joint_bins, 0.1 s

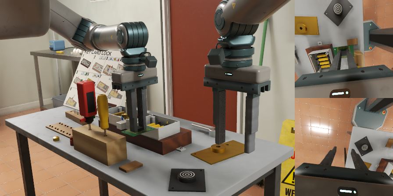R joints 87 74 -123 132 -117 64 -116, 376 -387 142, 0 1 -100, -1 100 1, 62. L joints 58 9 -94 113 -123 94 14, 381 -60 105, 0 0 -100, -100 0 0, 21. Torso joints 930. Base. Camera -209 -780 417, 64 73 -24, 74 -67 -5

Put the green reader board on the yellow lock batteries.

128 128 128 128 128 128 128 123 131 133 131 122 132 124 117 26 128 128 128 128
